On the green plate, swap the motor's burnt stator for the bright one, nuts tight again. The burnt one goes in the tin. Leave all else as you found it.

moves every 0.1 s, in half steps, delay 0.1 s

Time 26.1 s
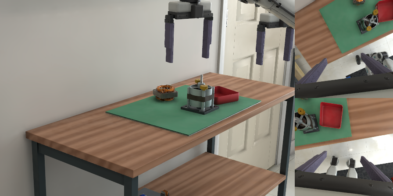C516 R613590687500600500583500555128e684535708 L531576623500600500583500556128e560513554

hold
B501500503
B503500511
B505500522
L498500499 B508500532
R498500499 B510500542
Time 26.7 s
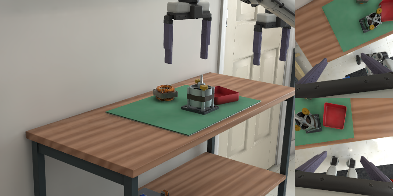C516 R608590685500600500581500559128e680535709 L530576617500600500580500559128e561513551

B512501551
R498500499 L500502497 B514501560
B516501566
R498500499 B518501571
B518501575
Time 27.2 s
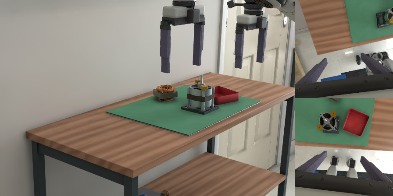C516 R587590672500600500566500575128e653535712 L525576590500600500566500575128e569514532

B519501578
B519502579
B519502579
B518501577
B517501573
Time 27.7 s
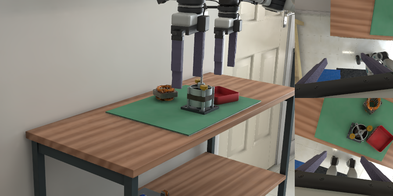C516 R562590649500600500541500591128e615535706 L527576552500600500541500591128e587514510

B516501567
B515501561
B513501554
B511501545
R502500501 B508500535
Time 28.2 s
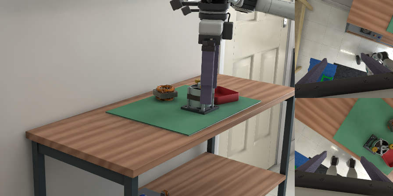C516 R549590626500600500518500598128e585535693 L538576523500600500518500598128e606514496

L499498502 B506500525
R500500503 B503500514
L497500503
hold
hold
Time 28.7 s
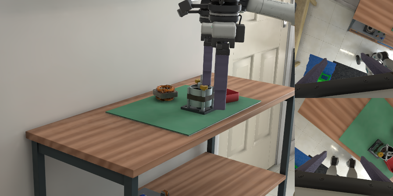C516 R547590620500600500512500599128e576535688 L542576516500600500512500599128e613513493

hold
R500500500 L501500498
hold
hold
hold
R501500506500514500497
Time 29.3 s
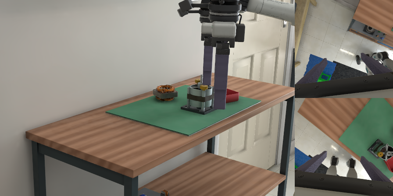C516 R547590620500600500512500599128e576535688 L542576517500600500512500599128e613513493

R501498511500532500488
R502498520500558500500
R501498527500584500477
R501496533500600500500
R503496537500608500489
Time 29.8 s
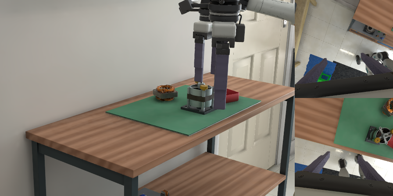C516 R547590625500600500560500580105e577534692 L542576517500600500512500599128e613513493

R503496537500610500500
R503498537500610500490
R503498537498610499500
R503498537498612499489e517480533
R502498538500612500500e517480530
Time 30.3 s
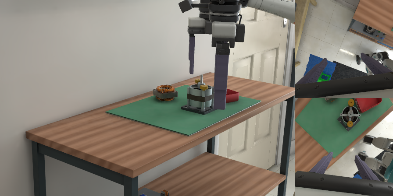C516 R548589635500600499599500490075e580532701 L542576516500600500512500599128e613513493

R503498537500612500489
R503500537500610500500
R503500537501610498490
R502500535501612498500
R502500535500612500489
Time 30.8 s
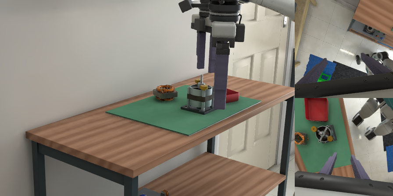C516 R548589645500600500541500409052e585528709 L542576517500600500512500599128e613513493

R502502538500610500500e524480528
R503502537500610500493e524480525
R503502537500612500500
R503504537500612500500
R502506538500610500500
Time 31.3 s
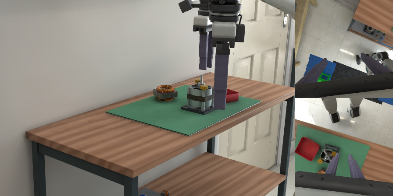C516 R549589655500600500441500419034e591524717 L542576516500600500512500599128e613513493

R503508537501610498500
R503510534501612498500
R503514534500610500500
R503520531500604500500e518490515
R502524525500594500500
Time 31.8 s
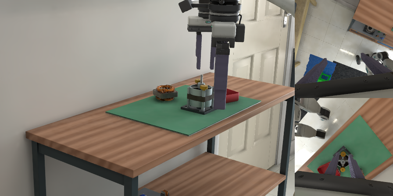C516 R550592665500600500400500509034e596522723 L542576516500600500512500599128e613513493

R501522514500568500500e507490504
R501518506500542500500e513452482
R500510503500522500500e515442473
R499500502
hold
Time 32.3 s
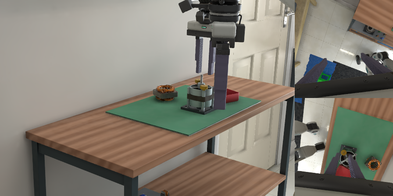C516 R550597667500600500415500553034e600514721 L542576516500600500512500599128e613513493

hold
R500512500
R501524498
R501538498e492500491
R500546500e492494485
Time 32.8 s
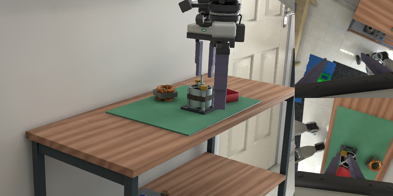C516 R550600667500600500415500553034e600514721 L542576517500600500512500599128e613513493

R500544500e490496487
R500534500500500500500e491500489
R500526500e494502492
R500520500e495502493
R500510500
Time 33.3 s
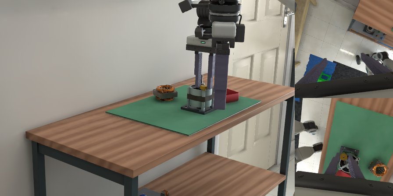C516 R550610667500600500415500553034e597514718 L542576516500600500512500599128e613513493

hold
hold
R500500500500500500466
hold
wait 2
R500500500
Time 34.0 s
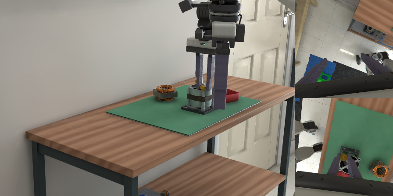C516 R550611667500600500415500553025e597514718 L542576516500600500512500599128e613513493

hold
R500500500500496500500
R500500500500478500500
R500500500500456500500
R500500500500428500500
R500500500500404500500
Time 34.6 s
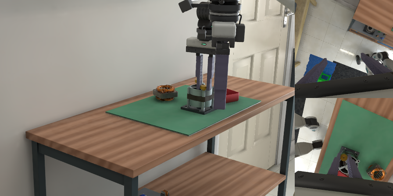C516 R550611667500600500408500538025e597515718 L542576517500600500512500599128e613513493

R500500500500396500500
R500500500500394500500
R500500500500394500500e498516509
R500500500500394500500
R500500500500394500500
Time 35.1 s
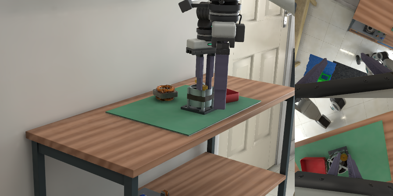C516 R550611667500600500415500447025e596520722 L542576517500600500512500599128e613513493

R500500500500394500500
R500500500500394500500e499512507
R502500501500394500500
R502500501500394500500
R502500501500394500500
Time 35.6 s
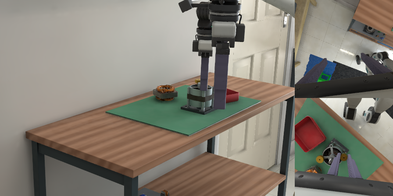C516 R550611667500600500498500400025e596525724 L542576516500600500512500599128e613513493

R502500501500394500500
R502500501500394500500e499508502
R502500501500394500500
R502500501500394500500
R500500503500394500500
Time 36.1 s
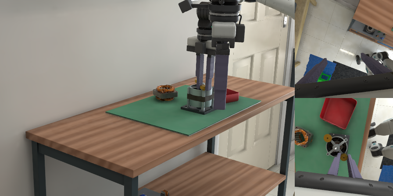C516 R550611667500600500583500444025e595528725 L542576516500600500512500599128e613513493

R500500503500396500500
R500500503500396500500e499508502
R500500503500394500500
R499500502500394500500
R499500502500394500500
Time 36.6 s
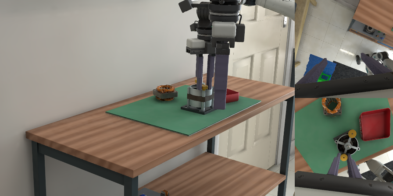C516 R550611667500600500592500539025e595532726 L542576516500600500512500599128e613513493

R499500502500394500500e500508503
R499500502500394500500
R499500502500394500500
R499500502500394500500e500506503
R499500502500394500500
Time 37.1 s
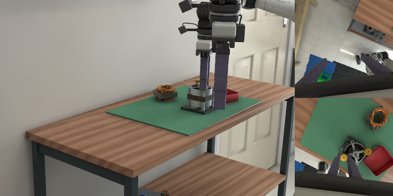C516 R550611667500600500517500598025e595535727 L542576516500600500512500599128e613513493

R499500502500398500500
R499500502500416500500
R499500502500440500510
R499500502500468500507
hold
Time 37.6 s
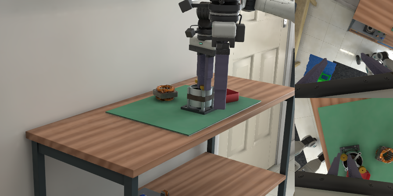C516 R550611667500600500439500580025e594537728 L542576516500600500512500599128e613513493

hold
hold
hold
R501500498500504500500e500492497
R501500498500522500500e500490497
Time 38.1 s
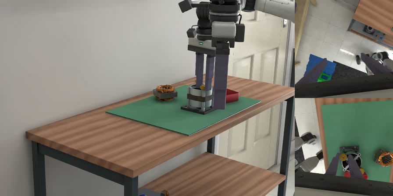C516 R550611668500600500436500577032e595537728 L542576517500600500512500599128e613513493

R501500498500546500500
R498500499500572500500
R498500499500594500500
R500500500500604500500e503490500
R500500500500606500500
